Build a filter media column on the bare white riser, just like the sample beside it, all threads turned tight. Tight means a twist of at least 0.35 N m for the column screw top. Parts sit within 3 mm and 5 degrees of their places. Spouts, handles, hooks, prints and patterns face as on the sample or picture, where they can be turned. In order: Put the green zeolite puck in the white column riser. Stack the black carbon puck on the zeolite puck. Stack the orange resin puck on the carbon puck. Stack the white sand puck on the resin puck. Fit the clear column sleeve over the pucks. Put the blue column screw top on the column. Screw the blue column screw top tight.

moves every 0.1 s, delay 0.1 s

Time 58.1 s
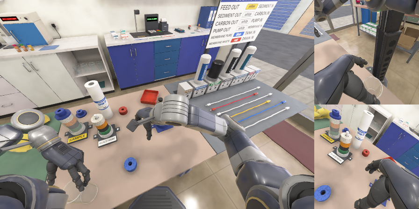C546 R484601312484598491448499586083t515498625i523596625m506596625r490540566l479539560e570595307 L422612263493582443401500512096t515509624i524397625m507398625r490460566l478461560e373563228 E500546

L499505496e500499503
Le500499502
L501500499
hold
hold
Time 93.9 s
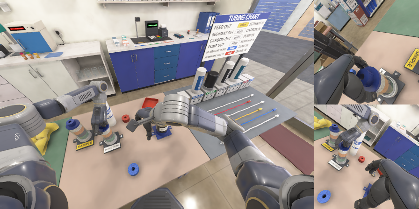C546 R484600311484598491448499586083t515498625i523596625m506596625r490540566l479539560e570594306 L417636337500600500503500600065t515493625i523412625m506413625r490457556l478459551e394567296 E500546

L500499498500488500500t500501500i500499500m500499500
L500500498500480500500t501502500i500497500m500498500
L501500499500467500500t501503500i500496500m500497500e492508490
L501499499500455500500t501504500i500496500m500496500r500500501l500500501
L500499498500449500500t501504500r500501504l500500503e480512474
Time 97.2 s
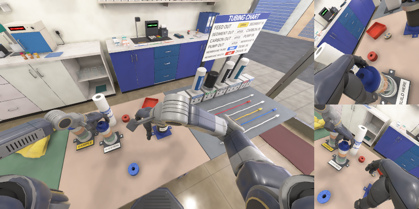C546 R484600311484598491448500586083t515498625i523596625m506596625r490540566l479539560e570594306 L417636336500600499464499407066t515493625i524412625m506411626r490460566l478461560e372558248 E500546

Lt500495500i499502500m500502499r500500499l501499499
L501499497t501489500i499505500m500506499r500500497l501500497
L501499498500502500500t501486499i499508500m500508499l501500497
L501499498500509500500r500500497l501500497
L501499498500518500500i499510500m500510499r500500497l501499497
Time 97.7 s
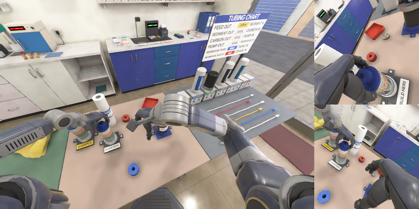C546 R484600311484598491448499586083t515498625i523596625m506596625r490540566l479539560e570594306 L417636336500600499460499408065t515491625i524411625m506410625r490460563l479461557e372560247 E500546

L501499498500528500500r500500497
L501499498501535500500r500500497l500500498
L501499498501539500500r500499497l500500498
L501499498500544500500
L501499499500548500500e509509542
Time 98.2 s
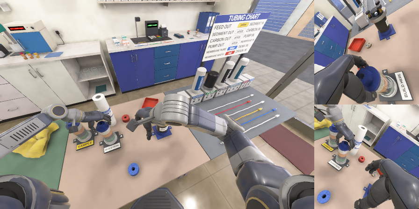C546 R484600311484598491448500586083t515498625i523596625m506596625r490540566l479539560e570594306 L417636336500600500415500448065t515491624i523412625m506411625r490460559l479460553e374574254 E500546

L501499499500550500500t501487499i500508500m501508499r500499498l500499499
L501499498500550500500e515496549
L501499498500550500500
L501499498500550500500t502486500r499499499l500499499
L501499498500550500500e524491543
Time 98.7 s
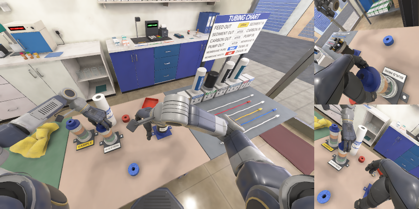C546 R484600311484598491448500586083t515498625i523596625m506596625r490540566l479539560e570594306 L417636336500600500408500539065t514492624i524413625m506412625r490458557l479459552e382573279 E500546

L501499498500549500500
L501499498500549500500e524491533
L501499498500547500500
L501499498500541500500e517491520
L502499498500531500500
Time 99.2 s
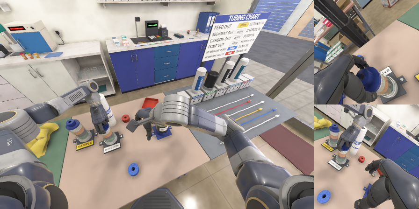C546 R484600311484598491448499586083t515498625i523596625m506596625r490540566l479539560e570594306 L417636336500600500468500595065t515493625i524413625m506412625r490458556l478458551e391569293 E500546

L501499498500516500500
hold
hold
L501499498499497500500t500487500i499505500m500505500r500499500
L501499498499494500500t500494500i500502500m500502500
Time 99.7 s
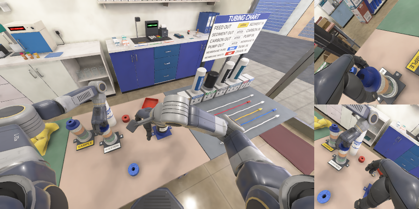C546 R484601311484598491448499586083t515498625i523596625m506596625r490540566l479539560e570594306 L417636336500600500496500600065t516493625i524413625m506413625r490458556l478458551e394567296 E500546

L501499499500489500500t501500500i500499500m500499500r500501500
L501499498500481501500t501502500i500498500m500498500r500501500
L501499498500466501500t501503500i500497500m500497500e490504488
L500500498501453500500t501504500i500496500m500496500
L499499498501448500500t500503500i500496500m500496500r500500503l500501503e477510469
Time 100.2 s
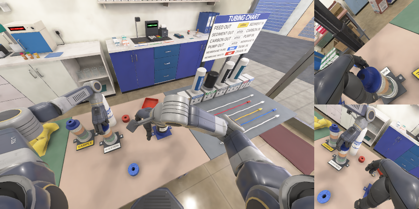C546 R484601311484598491448499586083t515498625i523596625m506596625r490540566l479539560e570594306 L417636336499600500455500589072t516497624i524411625m506410625r490458556l478458551e389570289 E500546

L500499498500447500500r500501504
L500499499500447500500r500503504l501503504e477508458
L501499499501447499500r500501505l501501504
L502499498501447500500r500500504e481506450
L502499498501447500500r500499503l500500503
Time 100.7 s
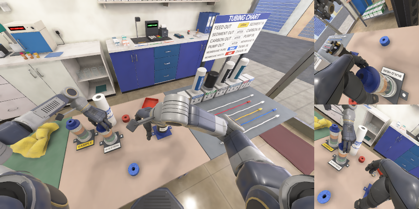C546 R484600311484598491448500586083t515498625i523596625m506596625r490540566l479539560e570594306 L417636336500600500400500508078t515500624i524407626m506407625r490460563l479461556e376574265 E500546

L501499498501447500500r500500502e488496452
L501499498500449500500r500500502l500500502
L502498498500457499500e494477475
L502499499501466500500e496468489
L501500499501470501500
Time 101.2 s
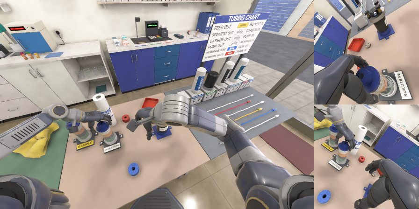C546 R484601312484598491448499586083t515498625i523596625m506596625r490540566l479539560e570595306 L417636336500600500433500426078t515500624i524407625m506407625r490460566l478461559e372565248 E500546

L501500499500472500500e501462507
L502499499500474499500
L502498498500476499500
L502499498500477499500
L501500499500476500500
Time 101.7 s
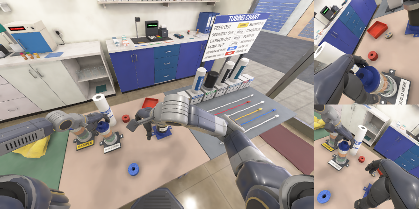C546 R484601312484598491448500586083t515498625i523596625m506596625r490540566l479539560e570594306 L417636336500600499476499403078t515500624i524407625m506407625r490460566l478461559e372553250 E500546

Re500500500 L501499500500469501500e499532505
L501499500500459501500
L501499501501452500500i499500500e506536529
L501499501501449500500
L502499500500451501500e517527548
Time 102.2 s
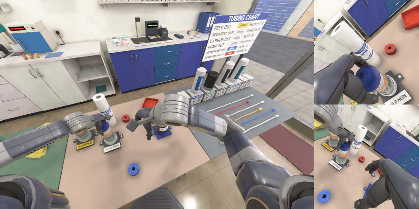C546 R484600312484598491448499586083t515498625i523596625m506596625r490540566l479539560e570594306 L418636336501600500547500412078t515500624i524407625m506406625r490460566l478461559e375572261 E500546

L502499499499457501500
L501499498499469501500
L501500498
L501500498500497500500
hold
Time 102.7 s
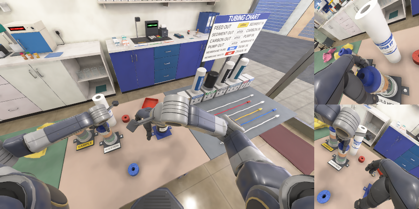C546 R484601311484598491448500586083t515498625i523596625m506596625r490540566l479539560e570594306 L417636336500600500587500450078t515500624i523407625m506406625r490460566l478461559e380579273 E500546

hold
L501499500500502500500t500492500i500508500m500508500
L501499500500506500500t500488500i500512500m500512500e497493498
L500499499500515501500t500488500i500499500m500512500
L501500498500524500500t500497500i500502500m500501499
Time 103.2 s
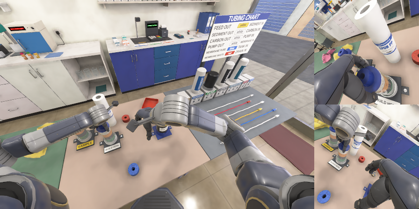C546 R484601311484598491448500586083t515498625i523596625m506596625r490540566l479539560e570594306 L417636336500600500585500447067t515494624i524412625m506412626r490460566l478461559e380578272 E500546

L501500498500536500500t500485500i500508500m500506499r500500498l501500498e485482466
L501499498500547500500t501473497i499514500m500513498r500500497
L501500498500551500500t501469496i499515500m500515498r500500497l501500497e488469459
L501500498500550500500t501470495i499517499m500517497r500500497
L501500498500539500500r500500497l501500498
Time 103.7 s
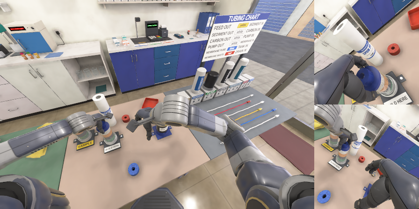C546 R484601311484598491448499586083t515498625i523596625m506596625r490540566l479539560e570594306 L417637336499600500518500402064t516491625i524412626m506412625r490460563l479461557e372562252 E500546

L501500498500527499500m500518497r500500497l500500498
L501500498500522499500i498517499r500500497l500500498
L501500498500521500500
L500499498500520500500r500499497l500499498
L500499499500521500500
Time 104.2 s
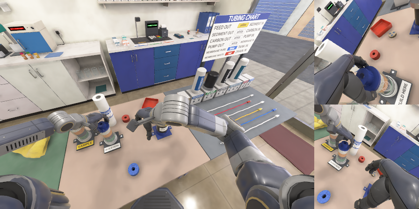C546 R484601311484598491448500586083t515498625i523596625m506596625r490540566l479539560e570594306 L417637336499600500468500405064t515491625i524412625m506412625r490460559l479461554e373548252 E500546

L500500499500523500500
L501500498500525500500r500499499l500499499
L501499498500525500500
L501500498499531500500
L501500499499541500500r499499499l500499499e504526521
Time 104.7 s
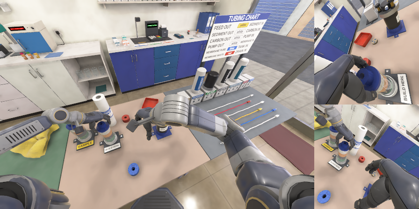C546 R484601311484598491448500586083t515498625i523596625m506596625r490540566l479539560e570594306 L417637336500600500429500429064t515491625i524412625m506413625r490458557l478459552e372566250 E500546

L501500498500548500500
L501500498500551501500e511511544
L501500498500552501500e515502550
L501500499500553500500
L501500498500553500500e523496550
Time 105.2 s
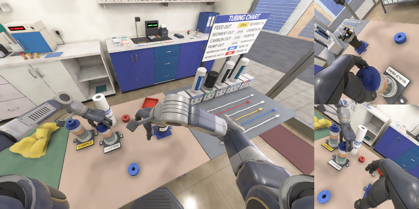C546 R484601311484598491448500586083t515498625i523596625m506596625r490540566l479539560e570594306 L417637337500600500401500515064t514491624i524412625m506413625r490458556l478458551e379571273 E500546

L501500498500553501500
L501500498500553501500t504469495m500516497r500499500e527493542
L501500498500552501500
L501500498500549501500e523491529
L501500498500543501500
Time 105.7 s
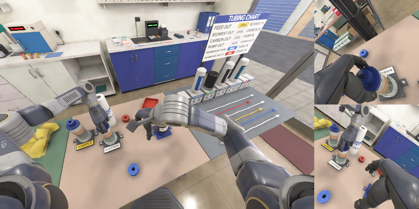C546 R484601311484598491448500586083t515498625i523596625m506596625r490540566l479539560e570594306 L417637337500600501460500591064t516492625i524413625m506414625r490457556l478458551e392567293 E500546

L501499498500531501500
L500499498500515500500
L500500498500504500500
Lt500469495i498515499
hold
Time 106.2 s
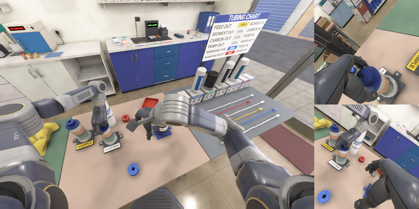C546 R484600311484598491448499586083t515498625i523596625m506596625r490540566l479539560e570594306 L417636337500600500497500600064t517492625i524413625m506414625r490457556l478458551e394565296 E500546

L500499498500498500500t500482499i499508500m501508499e502496502
L500499498500496500500t501498500i500501500m500501500e501498501
L500500498500494500500t501501500i500499500m500499500
L500499499500493500500t502502500i500497500m500497500
L500499499500486500500t501502500i500496500m500496500
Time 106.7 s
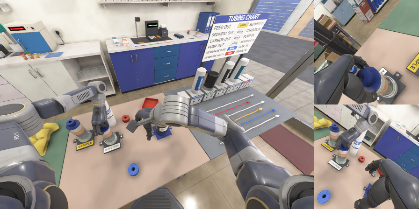C546 R484601311484598491448499586083t515498625i523596625m506596625r490540566l479539560e570594306 L417637337500600500491500600068t516495624i523412625m506413625r490457556l478458551e394565296 E500546

L501500499500474500500t500507500i500493500m500494500r500501502l500501501
L501500499500462500500t499505500i500497500m500496500r500503503l501502503e488507486
L501499498500455500500r500502506l501502506
L500499498501451500500t499500500r500500504l500500504e477507469
L500499498501450500500m501500500r500500503l500500502
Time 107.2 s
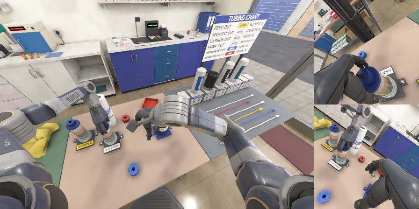C546 R484601311484598491448500586083t515498625i523596625m506596625r490540566l479539560e570595306 L417637336500600500433500574079t516501624i523407625m506407625r490460561l478460555e385569285 E500546

L501498498500450500500r500500502l500500502e477505459
L501499498500450500500t500499500r500500502
L501499498500450500500r500500502e482503454
L502499498500450500500r500500502l501500501
L501499498501450500500e489493459
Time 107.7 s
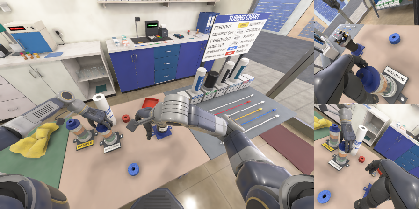C546 R484600311484598491448500586083t515498625i523596625m506596625r490540566l479539560e570594306 L417637336500600499400500496078t515500624i523407625m507407625r490459564l478460558e376571266 E500546

L501499498501451500500r500500501
L501499498500456500500l500501501e495475477
L502499499500467500500e498465492
L502499499501475500500
L502500499501478500500e504462509
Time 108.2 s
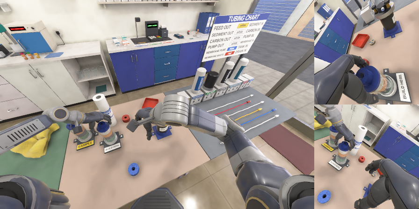C546 R484601312484598491448499586083t515498625i523596625m506596625r490540566l479539560e570595306 L417637336500600499436499423078t515500624i523407625m507407625r490459566l478461559e372560250 E500546

L501500499500478500500
L501499499500479500500e510464519
L503498499500481500500e504488508
L503499499500482500500
L500499499500482500500
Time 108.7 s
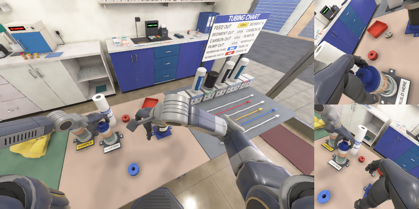C546 R484600311484598491448500586083t515498625i523596625m506596625r490540566l479539560e570594306 L417637336500600499475499403078t515500624i523407625m507407625r490459566l478461559e374544255 E500546

L499499499500482500500
L501499499500479500500
L502499500500466500500e498538508
L502499500501455501500
L502499500501450501500e508534537
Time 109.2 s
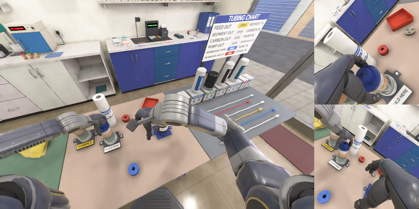C546 R484600312484598491448499586083t515498625i523596625m506596625r490540566l479539560e570594307 L417637336500600499525499403078t515500624i523407625m507407625r490459566l478461559e373563257 E500546

L502499500500451500500
L501500500500457501500e517521543
L502500499499465501500
L502500498499481501500
L501500497499494500500
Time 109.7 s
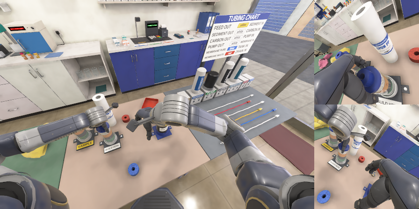C546 R484601311484598491448500586083t515498625i523596625m506596625r490540566l479539560e570594306 L417637336500600500586500449078t515500624i523407625m507407625r490459566l478461559e380574275 E500546

hold
hold
L501499500500503501500t500495500i500505500m500505500
L501499501500506501500t500488500i500512500m500512500
L501500500500514500500i500512500m500512500e494492490
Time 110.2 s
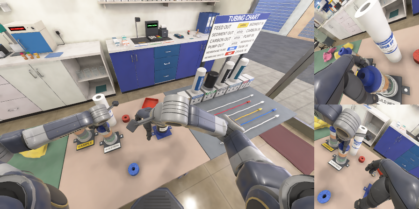C546 R484601311484598491448499586083t515498625i523596625m506596625r490540566l479539560e570594306 L417637336499600500585500448072t515497625i523410625m507410625r490459566l478461559e380573274 E500546

L501500499500524499500t499500500i500499500m500503500
L502499498500533499500t501488500i500503500m500503499r500500499l501500499e487483471
L502500497500540500500t502476499i499509500m500509499r500500497l501500497
L501499498500542500500t502468496i499515499m500514498e489477464
L501499499500542499500t501471496i499516499m500515498r500500497l501500497e494471471
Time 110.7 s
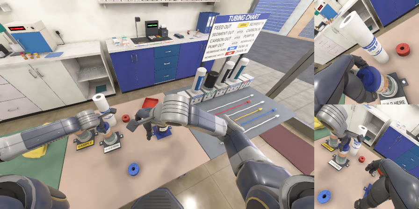C546 R484600311484598491448499586083t515498625i523596625m506596625r490540566l479539560e570594306 L417637336499600499543500410065t516492625i524412625m506413625r490459564l479461557e373563258 E500546

L502500499500538499500t501470495i499518499m500517497r500500497
L502500499501530499500l501499498e501469493
L501499499501517499500r500500497l500500498
L501499499500506500500
Lr500499497l500500498
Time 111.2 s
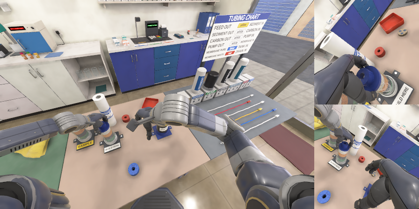C546 R484600312484598491448500586083t515498625i523596625m506596625r490540566l479539560e570594306 L417637336500600500492500400064t515492625i524413625m506413625r490460559l479461554e373550253 E500546

hold
L502499498500501500500
L502500498500509500500t503470495r500499499l500499499
L502500498500518500500
L502499498500520500500e507478511
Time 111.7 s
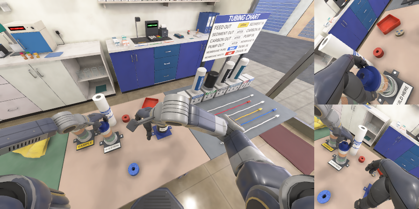C546 R484600311484598491448500586083t515498625i523596625m506596625r490540566l479539560e570594306 L417637336500600500482500402064t515492625i524413625m506413625r490458557l479460552e375544255 E500546

L501499498500518500500r499499499l500499499
L501499498500518500500
L501499498500518500500
L501499498500518500500
L501499498500524500500
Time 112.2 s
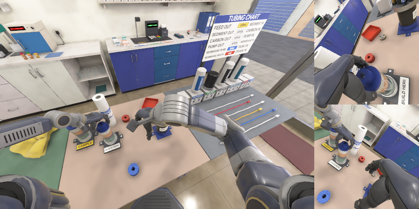C546 R484601311484598491448500586083t515498625i523596625m506596625r490540566l479539560e570594306 L417637336500600500449500414064t515492625i524413625m506413625r490457556l478459551e372553251 E500546

L502499498500534500500e499539504
L501499498500540500500
L501499498500545501500e506524529
L501499498500548501500
L501499498499548500500e513507545
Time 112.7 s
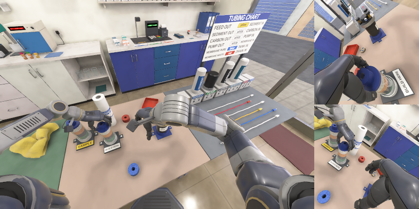C546 R484600311484598491448499586083t515498625i523596625m506596625r490540566l479539560e570594306 L417637337500600500405500468064t515492624i524413626m506413625r490457556l478459551e374569261 E500546

L501499498499548500500
L501499498500549501500e520498547
L501499497500549501500
L501499497500548501500e524495541
L500499498499548500500
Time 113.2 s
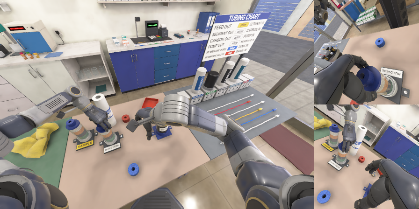C546 R484600311484598491448499586083t515498625i523596625m506596625r490540566l479539560e570594306 L417637337500600500418500557064t515492624i524413626m506414625r490457556l478459551e385568284 E500546

L500499498499548500500e526493534
L500499498500546501500
L500499498500541501500e517492518
L500499498500531500500t504469495i497517498
L500499498500516500500
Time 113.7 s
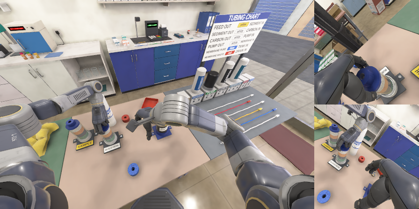C546 R484600311484598491448499586083t515498625i523596625m506596625r490540566l479539560e569594306 L417637337500600500488500599064t515492624i524413626m506414625r490457556l478459551e394564296 E500546

hold
hold
hold
L500499499500497500500t502479499i499510500m501510499
L500499499500495500500t500495500i500502500m500502500
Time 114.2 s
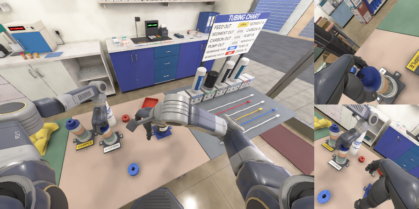C546 R484600311484598491448499586083t515498625i523596625m506596625r490540566l479539560e570594306 L417637337500600500496500600064t516493624i522413625m506414625r490457556l478459551e395564297 E500546

L500499499500493500500t500501500i500499500m500499500e501499501
L500499499500490500500t501502500i500498500m500498500
L500499499501478500500t501503500i500497500m500497500
L500499498501465500500t501506500i500495500m500496500r500500501l500500501e488507488
L500499498500456500500i500494500m500494500r500500503l500501503
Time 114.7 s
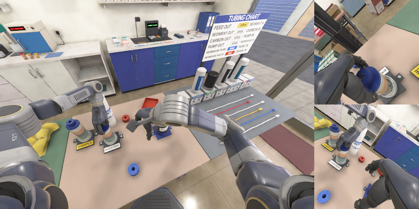C546 R484601311484598491448499586083t515498625i523596625m506596625r490540566l479539560e570594306 L417637337500600500469500595071t516497624i523410625m505411625r490457556l478459551e393565295 E500546

L501500498500451500500t500503500i501497500m501496500r500501503l501503504e479509473
L501500498501449500500i501500500m501499500r500502506l501502505
L501498499501449500500t499499500e476506461
L501498498501448499500r500500504l501500503
L501499498501448500500r500500502e480503454
